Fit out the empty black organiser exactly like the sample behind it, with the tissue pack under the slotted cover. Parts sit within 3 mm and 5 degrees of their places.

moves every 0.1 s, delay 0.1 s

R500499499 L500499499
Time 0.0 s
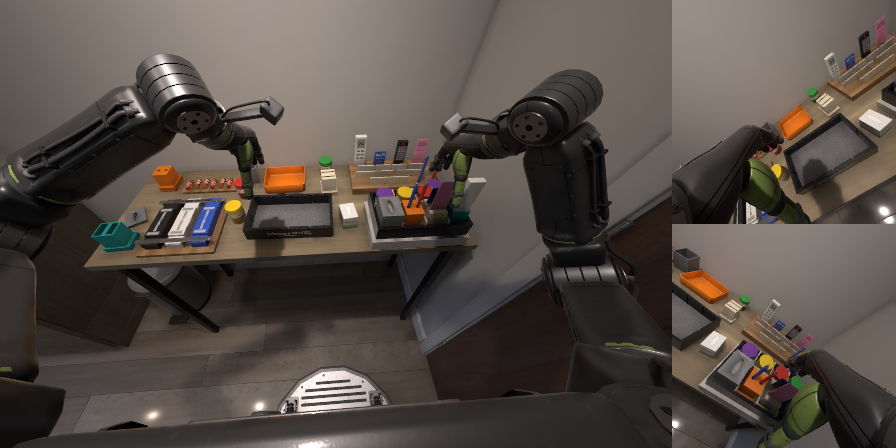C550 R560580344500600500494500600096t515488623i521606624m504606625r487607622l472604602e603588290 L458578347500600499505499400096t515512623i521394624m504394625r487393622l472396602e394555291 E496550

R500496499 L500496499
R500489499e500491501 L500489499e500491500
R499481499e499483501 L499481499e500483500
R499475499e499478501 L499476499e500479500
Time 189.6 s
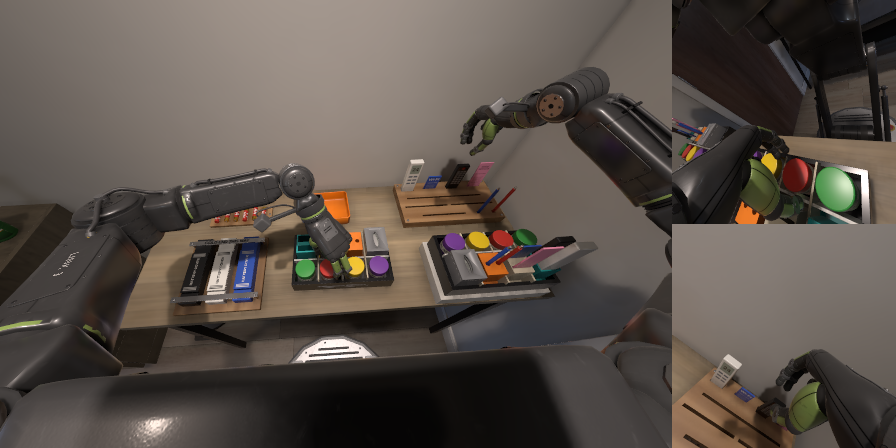C556 R591595376498599512489488599026t515526624i524567626m507567626r490540566l478540560e623564276 L496630307499600499429500571060t515492624i524417626m506418625r490459559l478459554e413578300 E497556

R527524527506502500500 L481491511500482500500r500500504l500500502
R523529523505501500500 L481493512500482500500r500500502l500500502
R517533517504501500500 L481493512501482500500r500500502e478492488
R508529508 L482493511501482500500e479491488
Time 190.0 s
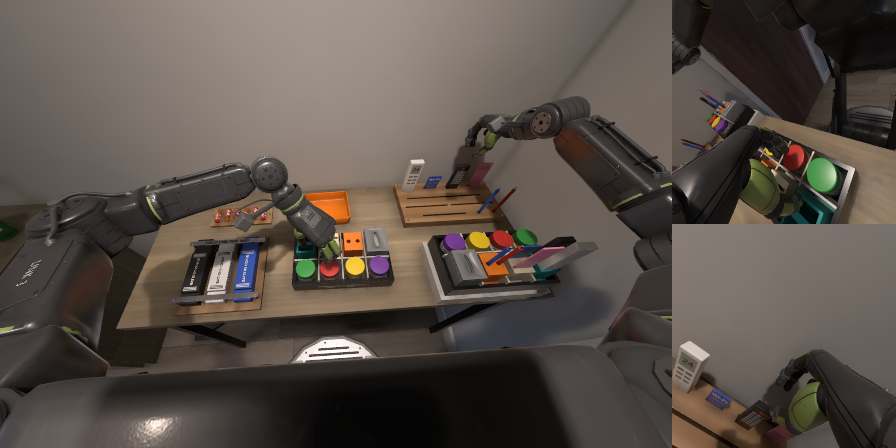C556 R603608387498598519491481598026t515526624i524567626m507567626r490540566l478540560e621569279 L489626313499600499413499549057t515490624i524417626m507417625r490459564l478460557e403575296 E497556

R502522502 L481493511500481499500r500500502l501500502
R500511499501500500500 L481493511500481499500
L481493512501482500500
L482493512501482500500l500501501
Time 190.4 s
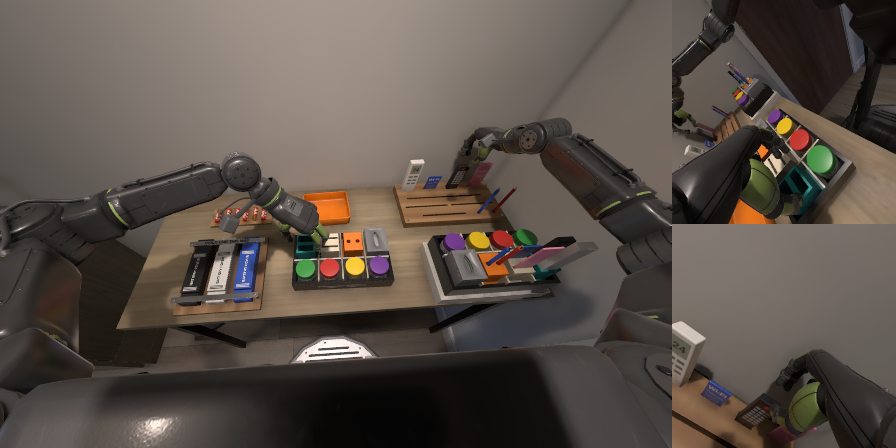C556 R605616389498598521492479597026t515526624i524567626m507567626r490540566l478540560e619573279 L481624319499600499402500522057t515490624i524417626m507417625r490459566l479460559e394572289 E497556

L482493511500482500500
L481493510500482500500
L481493509501482500500
L481493508500482499500
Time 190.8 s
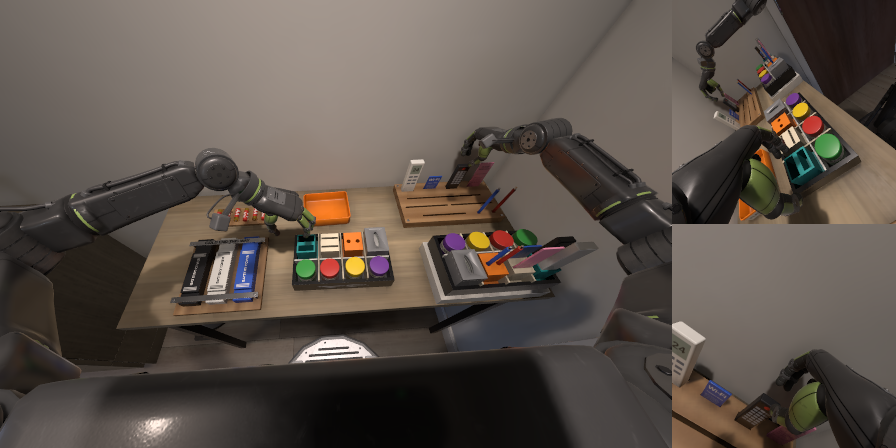C556 R605616389498598521492479597026t515526624i524567626m507567626r490540566l478540560e619573279 L473621324499600499400499494057t515490624i524417626m507417625r490459566l478461560e387570284 E497556

L481493507500481499500
L481493506500481500500e488491487
L481493506501482500500e489491487
L481493505501482500500e489492486
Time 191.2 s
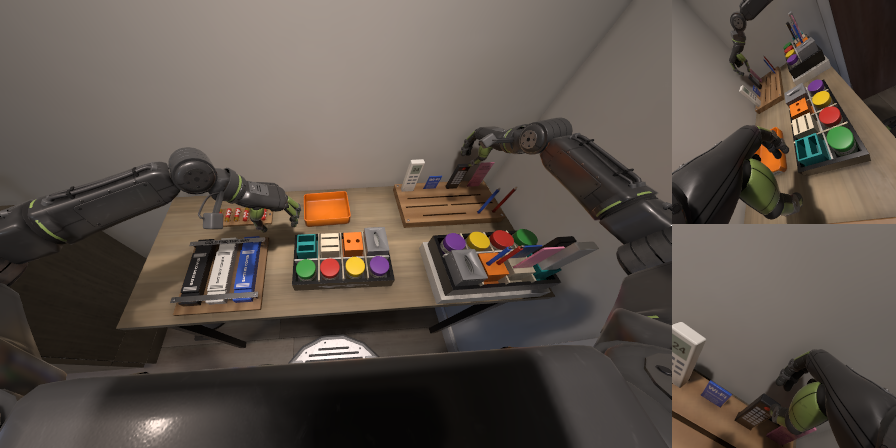C556 R605616389498598521492479597026t515526624i524567626m507567626r490540566l478540560e619573279 L465618328500600499406500466057t515490624i524417626m507417625r490459566l478461560e382566277 E497556

L480493503500482500500
R499499499 L480493503500482500500
L480493503500482500500
L481493501500482500500
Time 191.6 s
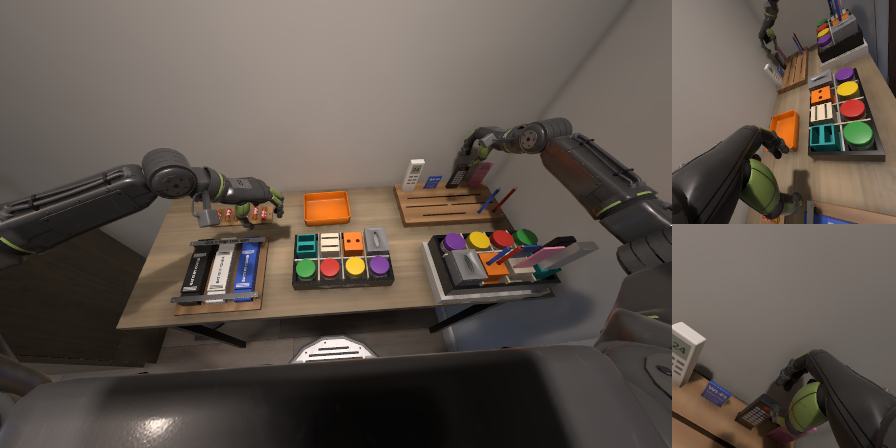C556 R605616389498598521492479597026t515526624i524567626m507567626r490540566l478540560e619573279 L456615330500600500419500441057t515490624i524417626m507417625r490459566l478461560e377563271 E497556

L481493500500481500500
L480493499500481500500
L480493499500482500500
L480493498500482500500
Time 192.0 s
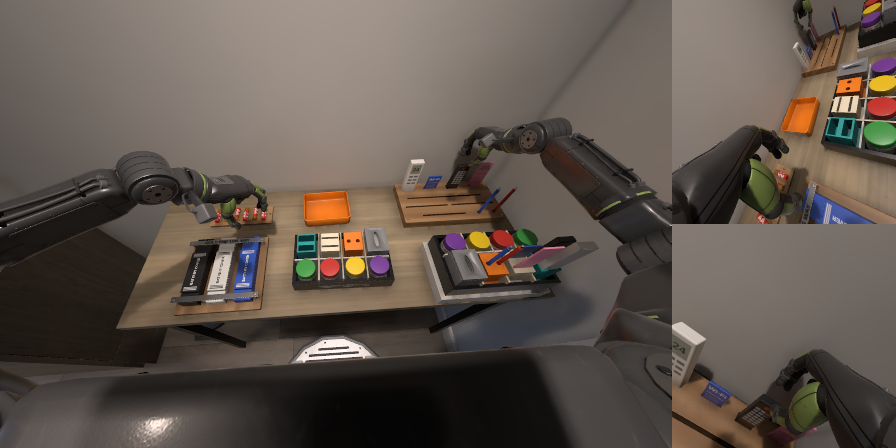C556 R605616389498598521492479597026t515526624i524567626m507567626r490540566l478540560e619573280 L448612331500600500439500421057t515490624i524417626m507417625r490459566l478461560e373561264 E497556

L480494497500482500500
L480494496500482501500
L480493496500482501500
L480493496500482500500
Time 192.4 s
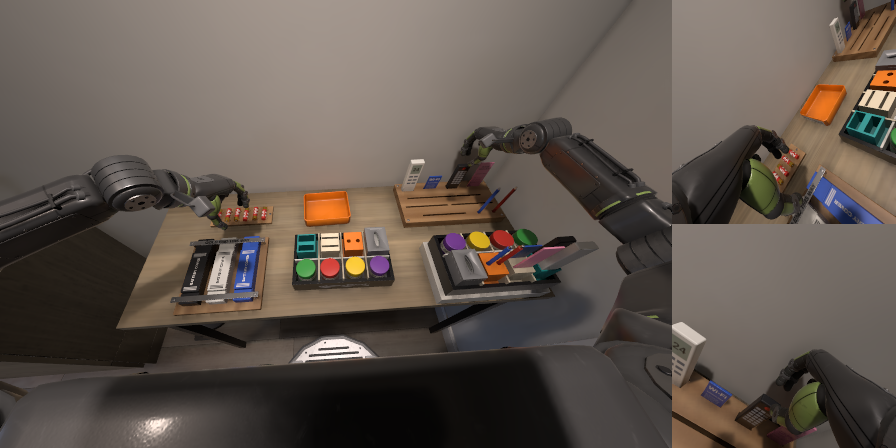C556 R605616389498598521492479597026t515526624i524567626m507567626r490540566l478540560e619573280 L439610330499600500464500407057t515490624i524417626m507417625r490459566l478461560e371560258 E497556

L480493495500481500500
L480493495500481500500
L480493496500482500500
L480493496499482500500
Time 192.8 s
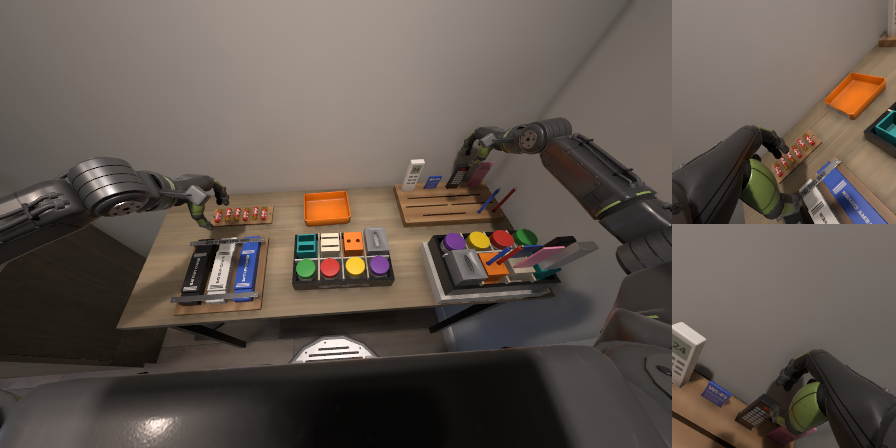C556 R605616389498598521492479597026t515526624i524567626m507567626r490540566l478540560e619573280 L430607329500600500492500400057t515490624i524417626m507417625r490459566l478461560e369558254 E497556

L480493495499482500500
L481494495500482500500
L482495496500483501500
L486501497500487501500
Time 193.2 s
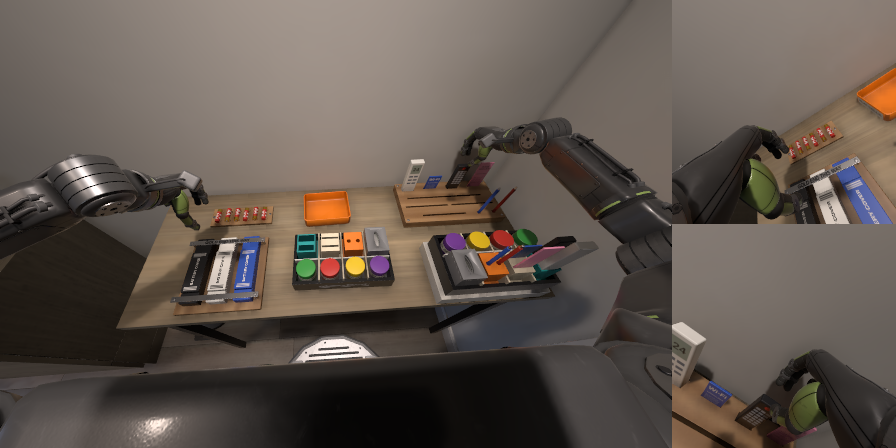C556 R605616389498598521492479597026t515526624i524567626m507567626r490540566l478540560e619573280 L422605327500600499519500402057t515490624i524417626m507417625r490459566l478461560e368557251 E497556

L490506497500491500500
L494505498
L498501499
hold
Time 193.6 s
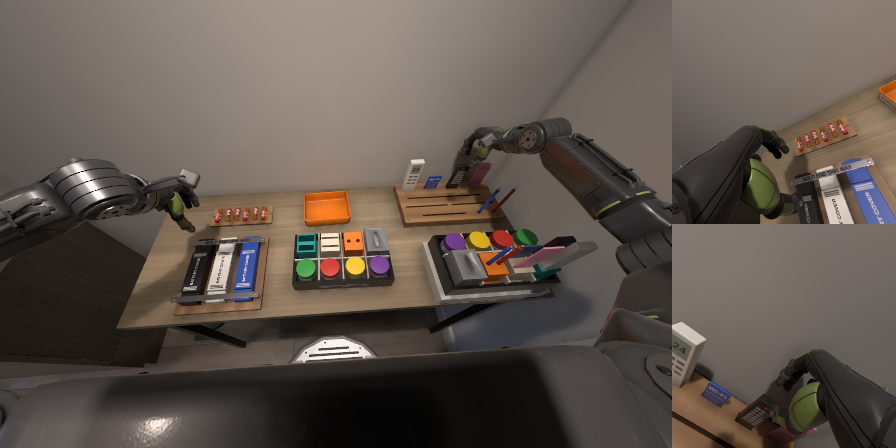C556 R605616389498598521492479597026t515526624i524567626m507567626r490540566l478540560e619573280 L418606327500600499530499405057t515490624i524417626m507417625r490459566l478461560e368557250 E497556

hold
hold
hold
L501500499
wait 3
R500509499501501500500
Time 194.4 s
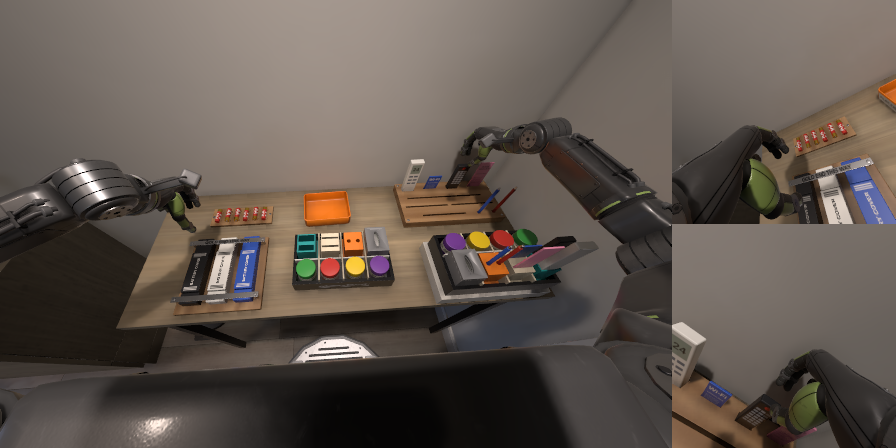C556 R605616389498598521492479597026t515526624i524567626m507567626r490540566l478540560e619573280 L418607327500600499530499405057t515490624i524417626m507417625r490459566l478461560e368557250 E497556

R500519499501502500500e498505500
R500522498500502500500e498504500
R500517499
R499510499
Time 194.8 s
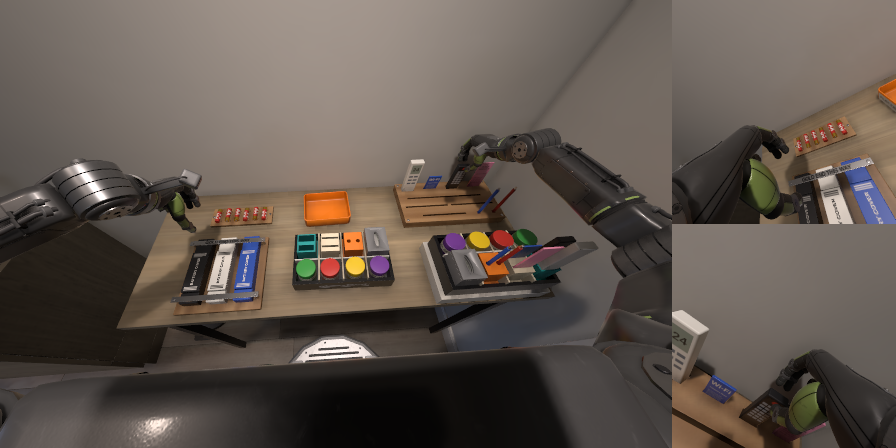C556 R605623389498598521494479597026t515526624i524567626m507567626r490540566l478540560e619574280 L418607327499600499530499405057t515490624i524417626m507417625r490459566l478461560e368557250 E497556

hold
hold
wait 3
R501498499
hold
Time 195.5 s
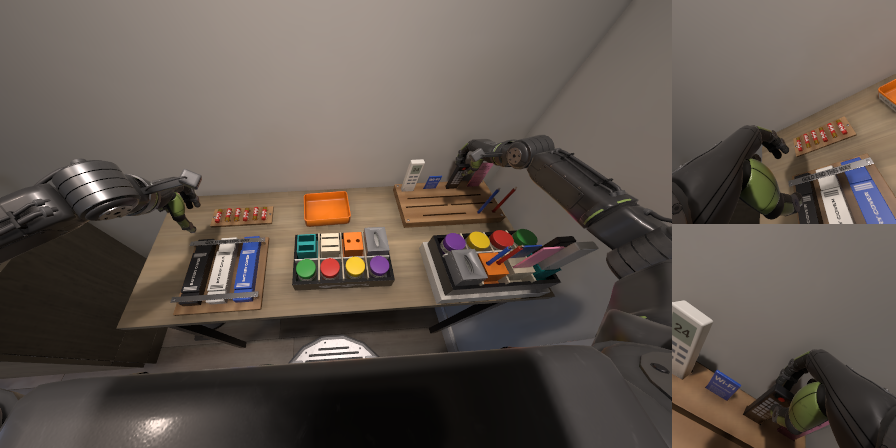C556 R605626389498598521494479597026t515526624i524567626m507567626r490540566l478540560e618575280 L418607327499600499530499405057t515490624i524417626m507417625r490459566l478461560e368557250 E497556

hold
hold
Rt500505500i500494500m500494500
hold
Rt500505500i500493500m500494500
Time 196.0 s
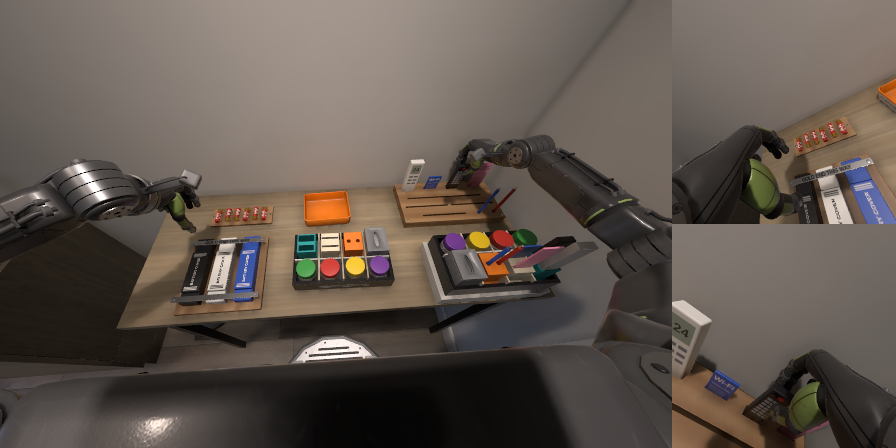C556 R605626389498598521494479597021t515529624i524564626m507564626r490540566l478540560e618575280 L418607327499600499530499405057t515490624i524417626m507417625r490459566l478461560e368557250 E497556

Rt500505500i500493500m500494500
Rt500504500i500493500m500494500
Rt500501499i500497499m500499499
Rt501509497i499496498m499497498r500500499l500500499
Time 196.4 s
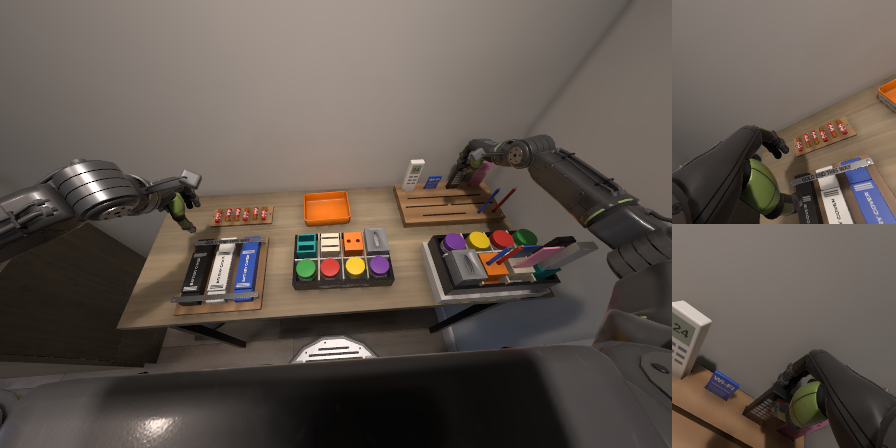C556 R605625389498598521494478597012t515531625i524558627m507559626r490540566l478540560e619575280 L418607327500600499530499405057t515490624i524417626m507417625r490459566l478461560e368557250 E497556

Rt502517494i498493496m499494496r500500497l500500497
Rt502522492i498491496m499491495l501500497
Rt502520493i498490496m500491496r500500497
R500494499r500500497l501501498
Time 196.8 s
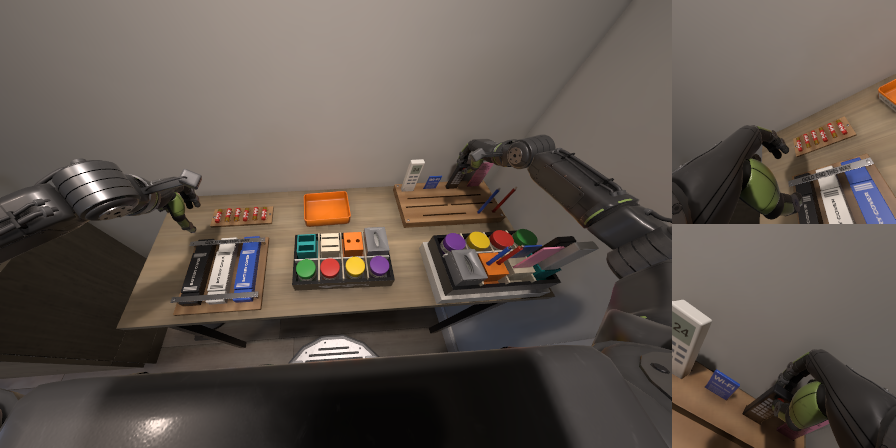C556 R605626389498598521494479598010t515533624i524558625m506558625r490540563l479540557e618575280 L418607327499600499530499405057t515490624i524417626m507417625r490459566l478461560e368557250 E497556

R500485499l500500498
R500477499r500500497l500500498
R499474499r500500497l500500498
R496469498
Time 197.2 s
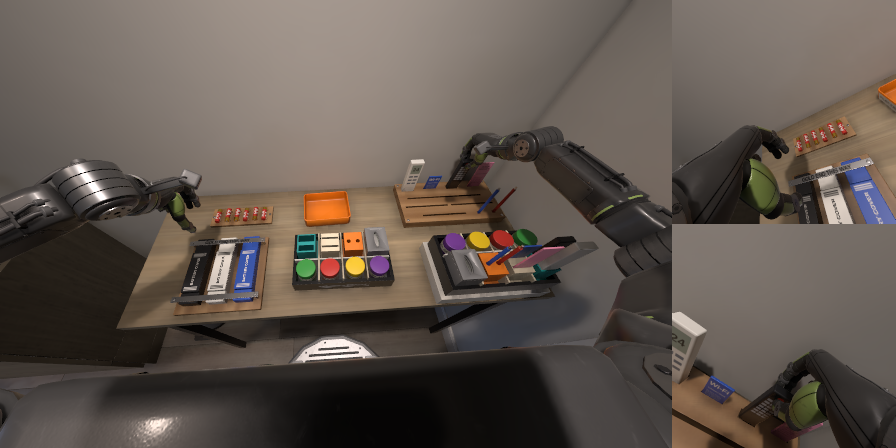C556 R605619389498598521494479597010t515533624i524558625m507558625r490540560l479540554e619573279 L418607327499600499530499405057t515490624i524417626m507417625r490459566l478461560e368557250 E497556

R493463496r500501498l500501498
R485461490
R472464483
R462474478500500499500r499501499l500501499
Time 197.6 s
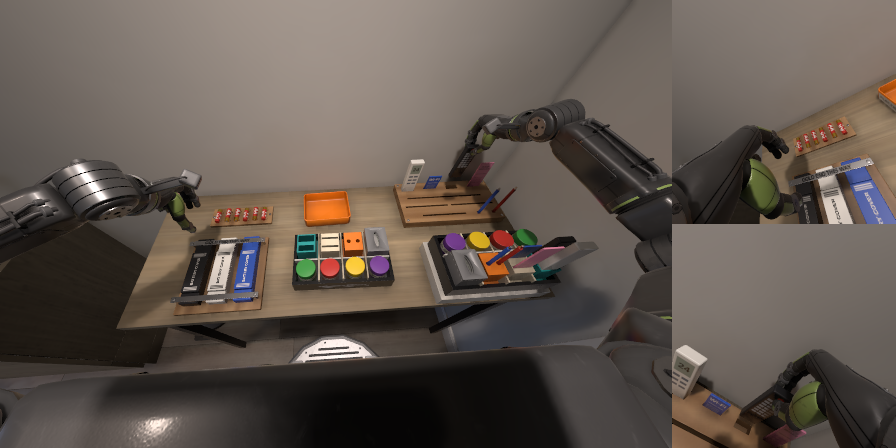C556 R600604386498598521494479597010t515533624i524558625m507558625r491541558l479541552e621569278 L418607327499600499530499405057t515490624i524417626m507417625r490459566l478461560e368557250 E497556

R456485475
R455495474
R453499473r500501499l500500499
R453500474499501501500e496502506
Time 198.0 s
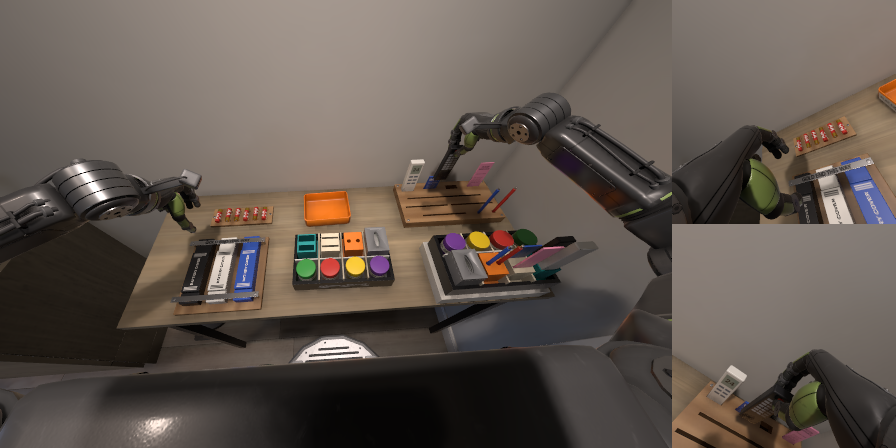C556 R584599377499598522494478597010t515533624i524558625m507558625r490541557l478542552e623568276 L418607327500600499530499405057t515490624i524417626m507417625r490459566l478461560e368557251 E497556

R453500474
R453499473
R454499473
R454499473
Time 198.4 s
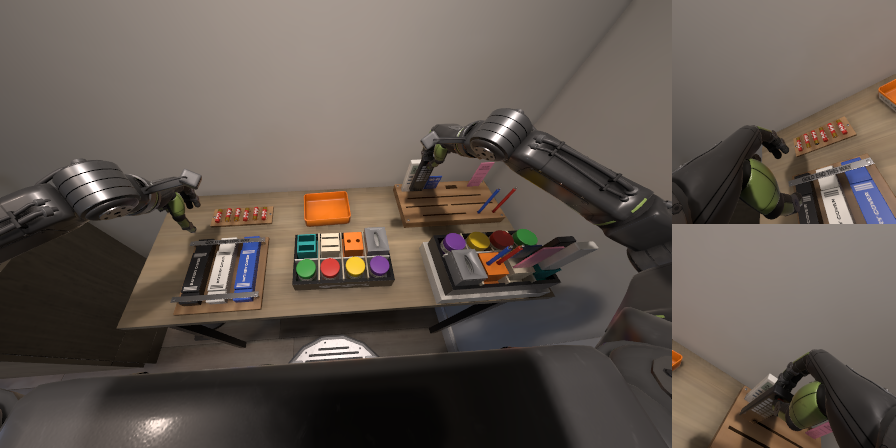C556 R560599364499598521495479598010t515533624i524558625m507558625r490542556l478542551e621570279 L418607327500600499530499405057t515490624i524417626m507417625r490459566l478461560e369557251 E497556

R453499473499500500500
R454500474
R455499474e472509526
R454499474e466507528
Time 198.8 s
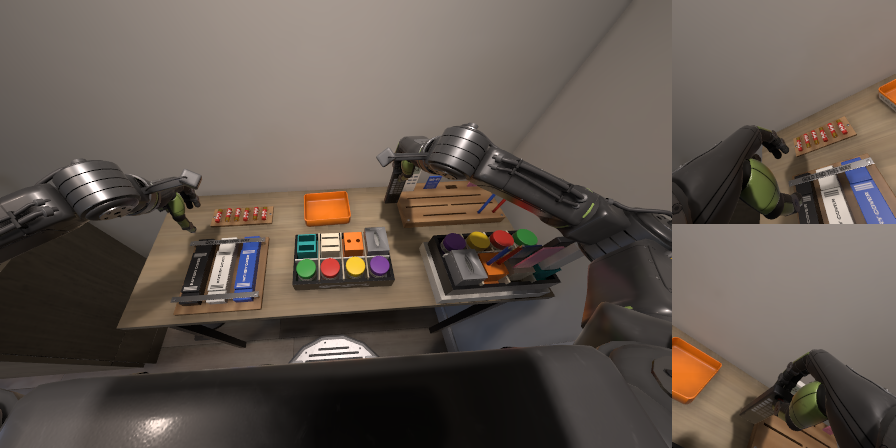C556 R542599354499598520495480598010t515533624i524558625m507558625r490542556l478542551e612575288 L418607327500600499530499405057t515490624i524417626m507417625r490459566l478461560e369557251 E497556

R454499474
R454499474499501500500
R454499473
R454500473
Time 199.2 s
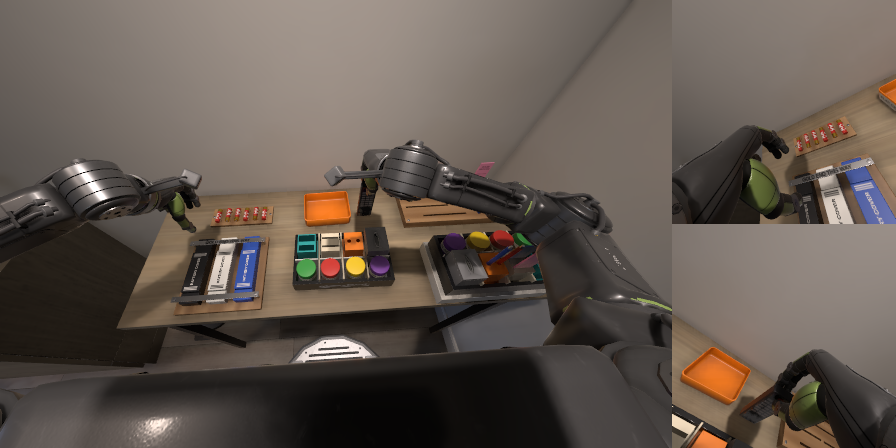C556 R518599342499598519496481598010t515533624i524558625m507558625r490542556l478542551e596580301 L418607327500600499530499405057t515490624i524417626m507417625r490459566l478461560e369557251 E497556

R454500473e449505519
R455499474499500500500e448502516
R455499474e448487517
R456500474e453468519
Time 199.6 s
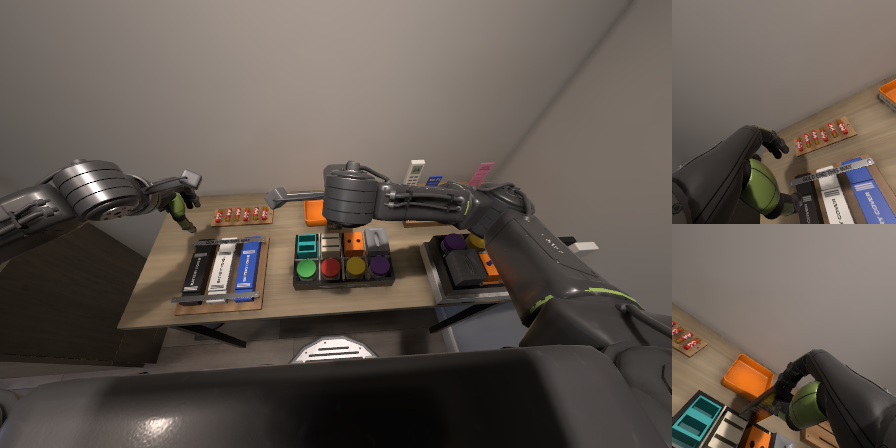C556 R497600330500598519496481598010t515533624i524558625m507558625r490542556l478542551e573582309 L418607327500600499530499405057t515490624i524417626m507417625r490459566l478461560e369557250 E497556

R460500477e456463515
R470505482e467473509
R485513490e484485504
R497513496e496494501
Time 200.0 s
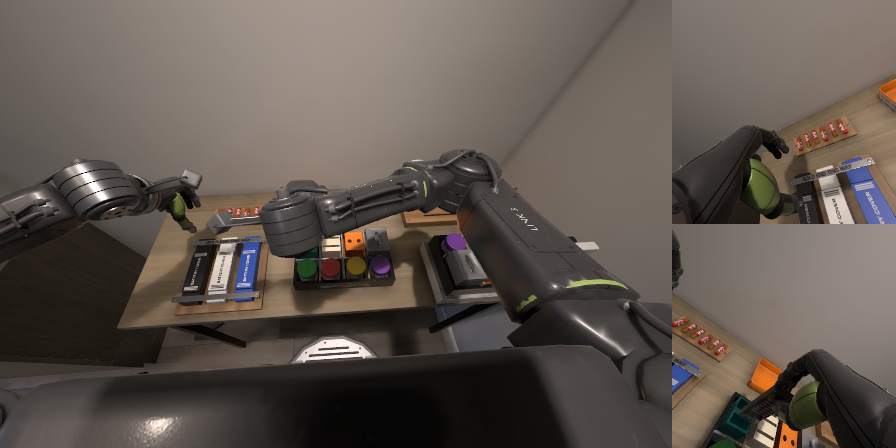C556 R482602322500598519496481598010t515533624i524558625m507558625r490542556l478542551e555569316 L419607327500600499530499405057t515490624i524417626m507417625r490459566l478461560e370557251 E497556

Re499497500
hold
hold
hold
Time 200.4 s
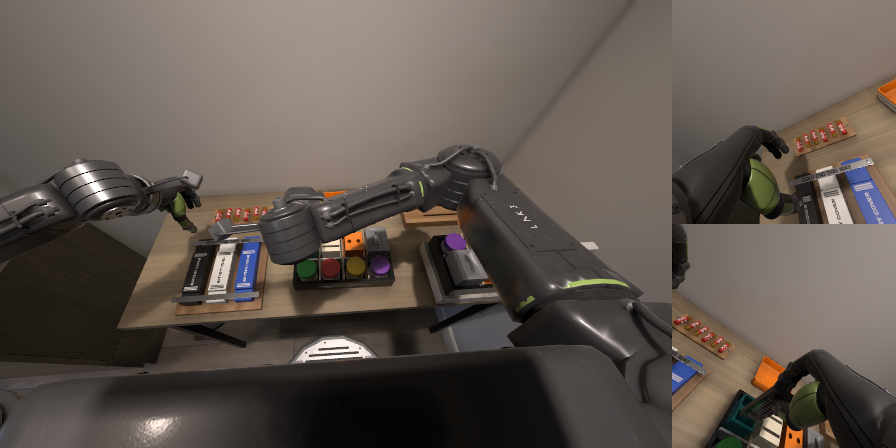C556 R481605321500598519496481598010t515533624i524558625m507558625r490542556l478542551e554568316 L419607327500600499530499405057t515490624i524417626m507417625r490459566l478461560e369558251 E497556

R500500499499501500500e499497501
R501501499498501500500e498494501
R501501500498501499500e497493501
R501502500e498493501
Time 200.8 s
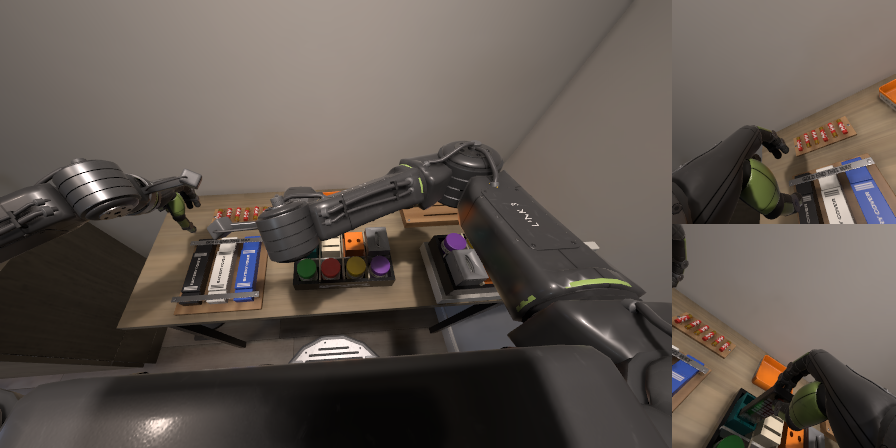C556 R481605321501599517497483599010t515533624i524558625m507558625r490542556l478542551e554566316 L419607327500600499530499405057t515490624i524417626m507417625r490459566l478461560e369557251 E497556

R501502499e498492501
R501501499e499493501
R501503499e499493501
R501505499e500495501
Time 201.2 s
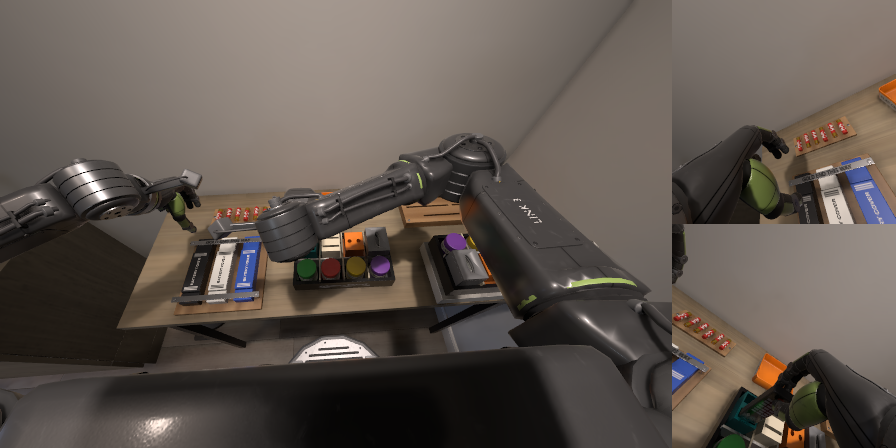C556 R481607322501599516497484599010t515533624i524558625m507558625r490542556l478542551e553563317 L419607327500600499530499405057t515490624i524417626m507417625r490459566l478461560e369558251 E497556

R501509499e499500500
R501513499e499505499
R501517499e500508499
R502519499
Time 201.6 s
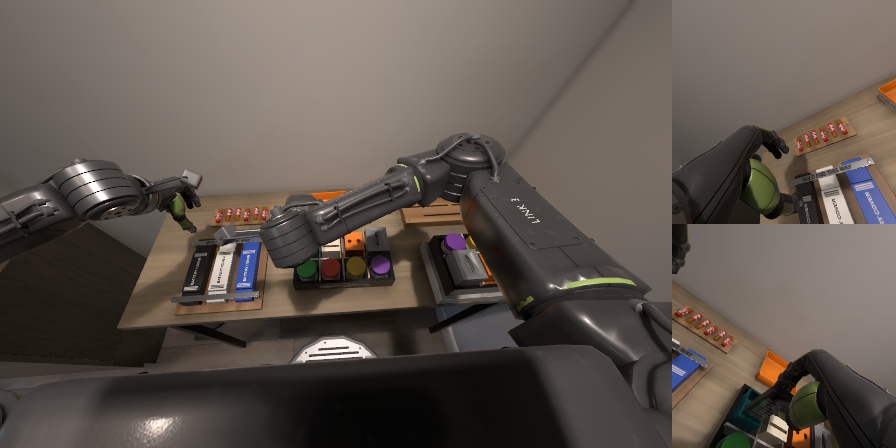C556 R481612322501599516497484599010t515533624i524558625m507558625r490542556l478542551e553563317 L419607327500600499530499405057t515490624i524417626m507417625r490459566l478461560e369558251 E497556

R502518499
R501513499
R501507499
hold
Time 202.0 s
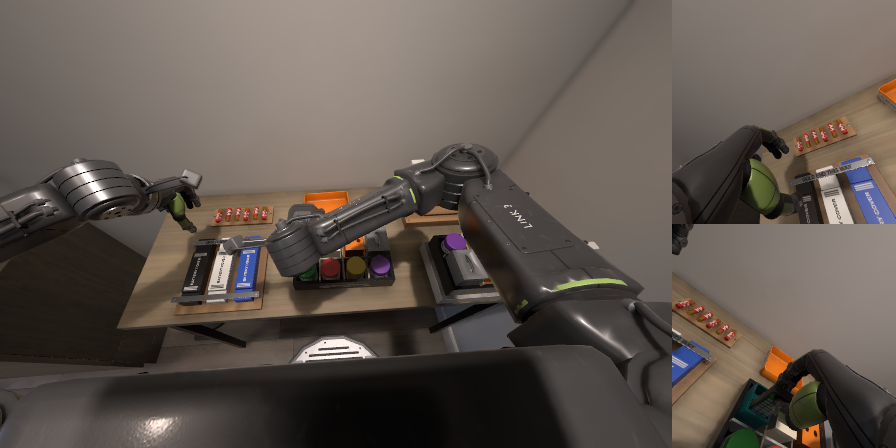C556 R481619322501599516497484599010t515533624i524558625m507558625r490542556l478542551e553567316 L419607327500600499530499405057t515490624i524417626m507417625r490459566l478461560e369557251 E497556

hold
Rt502515495i499493498m499493497r500501500
Rt500505499i500498499m500498499
Rt500499500i500501500m500501500r500499500
Rt500497500i500503500m500503500r500499500
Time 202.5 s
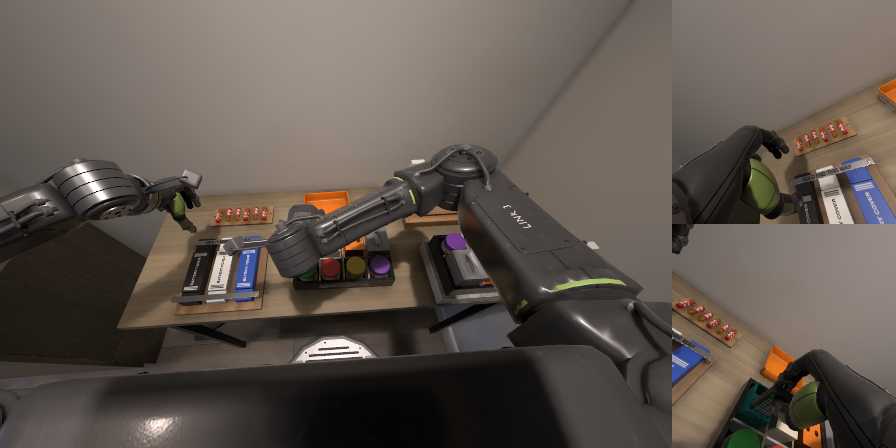C556 R481620322501599516497484599011t515532624i524558625m507559625r490543556l478542551e553567316 L419607327500600499530499405057t515490624i524417626m507417625r490459566l478461560e369557251 E497556

Rt500496500i500505500m500504500
hold
Rt500499500i500504500m500504500r500500502l500499501
Rr500500504l500499504
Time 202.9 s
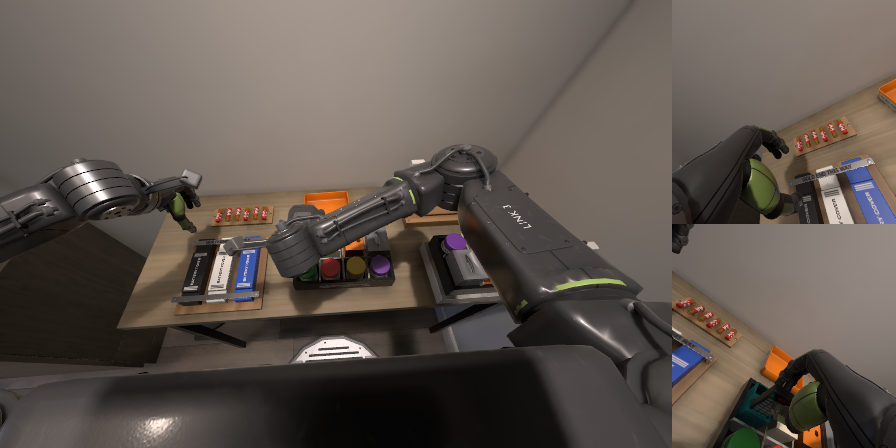C556 R481620322501599516497484599019t515529624i524563625m507563625r490542556l478542551e553567316 L419607327500600499530499405057t515490624i524417626m507417625r490459566l478461560e369557251 E497556

R502497499r500499503l500499503
R502489499r500499506l501499505
R502479500t500499500
R504472502r500500504l500500503
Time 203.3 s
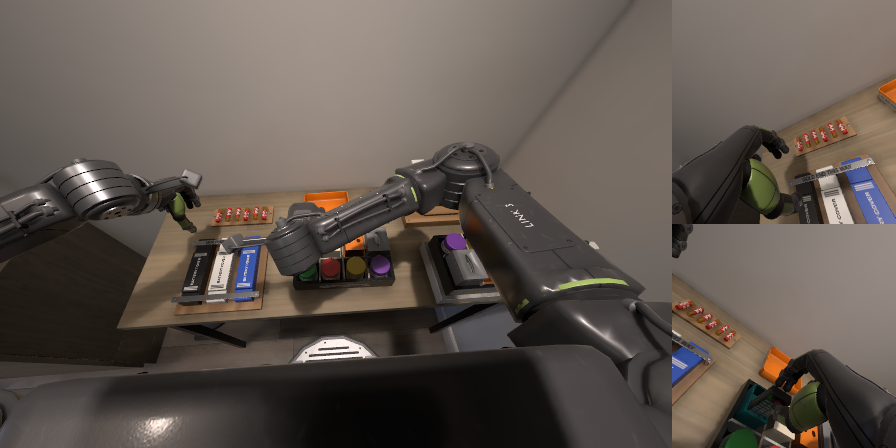C556 R482618322501599516497484599021t515529624i524565625m507565625r490541560l478540555e553567316 L419607327500600499530499405057t515490624i524417626m507417625r490459566l478461560e369557251 E497556

R510470505r500500502l500500502e510473504
R524479513499500500500r500500502l500500502e526468503
R538489522e544478499
R545497526498500500500e555492494
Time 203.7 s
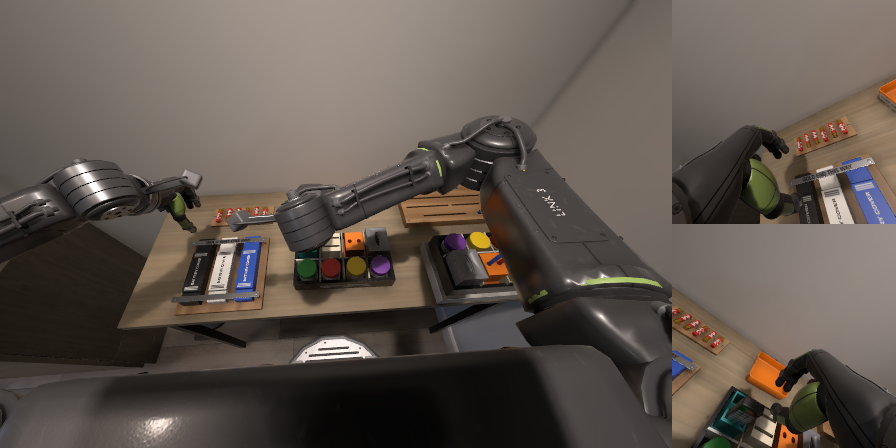C556 R489607326501599516497484599022t515528624i524565625m507565625r490540565l478540559e560557318 L419607327500600499530499405057t515490624i524417626m507417625r490459566l478461560e370557251 E497556

R545500527498499500500r500500501l501499501e553496489
R545502527
R543502526
R544502527499499500500
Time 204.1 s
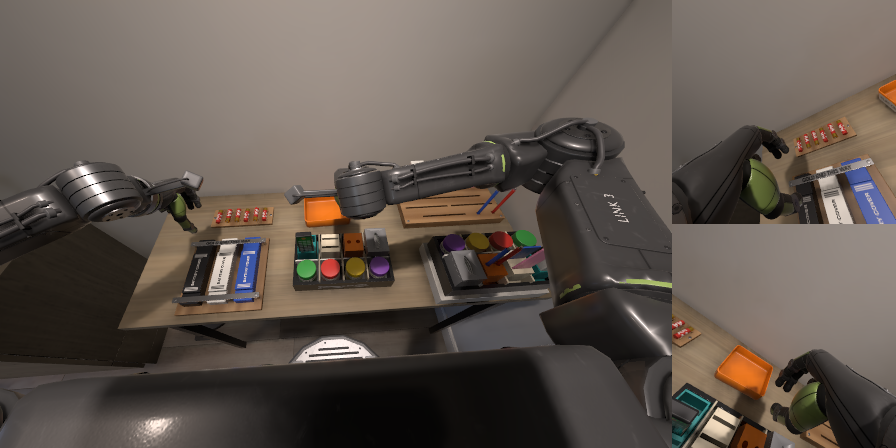C556 R508608338501599513497487599022t515528624i524565625m507565625r490540566l479539560e583555313 L418608327500600499530499405057t515490624i524417626m507417625r490459566l478461560e369558250 E497556

R544501527
R545501527499500500500
R545502527499500500500
R545502527499499501500
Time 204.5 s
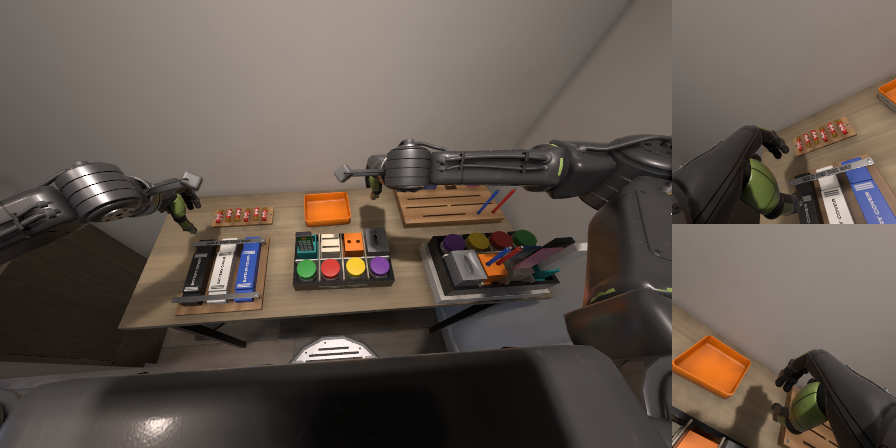C556 R528609351501599511496489599022t515528624i524565625m507565625r490540566l479539560e602555303 L418608327500600499530499405057t515490624i524417626m507417625r490459566l478461560e369558250 E497556

R544502527499499501500
R544502527499500500500
R544501527499500500500
R544501527499499500500e513496487
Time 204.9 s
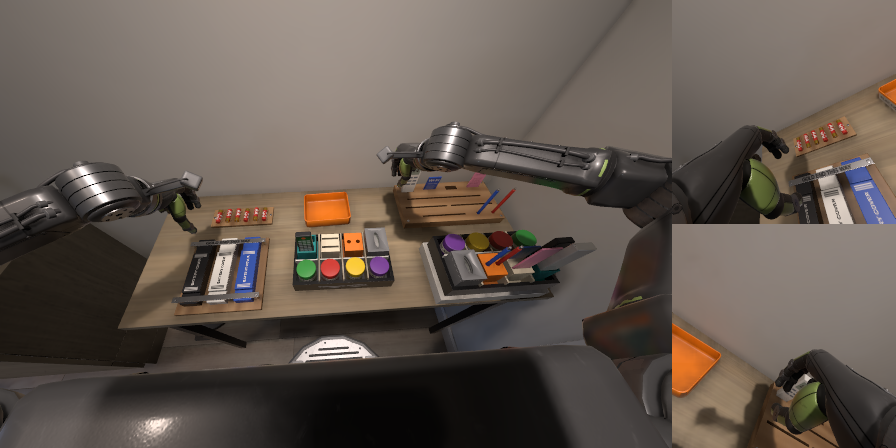C556 R547610363500600510495491599022t515528624i524565625m507565625r490540566l479539560e613555293 L418608327500600499530499405057t515490624i524417626m507417625r490459566l478461560e369558250 E497556

R544502526e509496490 Le500501501
R544501526499500500500
R544501527499500500500
R543506527499499500500
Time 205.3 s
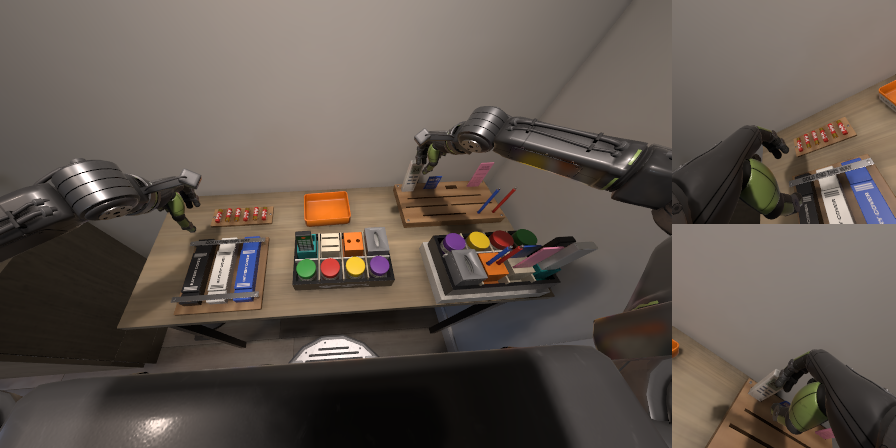C556 R567610375500600508494492600022t515528624i524565625m507565625r490540566l479539560e617553288 L418607327500600499530499405057t515490624i524417626m507417625r490459566l478461560e368557251 E497556

R542509526
R533520520500500500500
R523531514500500500500
R512531507e493511507
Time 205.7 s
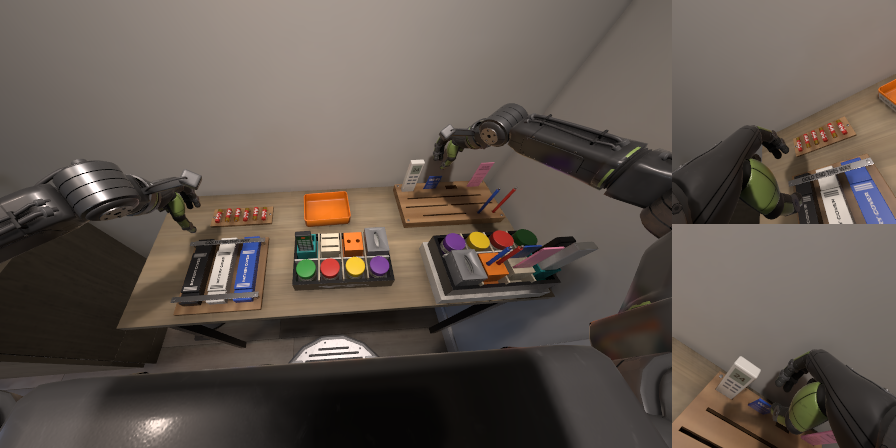C556 R583618385499600506493494600022t515528624i524565625m507565625r490540566l479539560e616555288 L418607327500600499530499405057t515490624i524417626m507417625r490459566l478461560e368557250 E497556

R504524501e495507505
R500513499
hold
R500498499500500500500
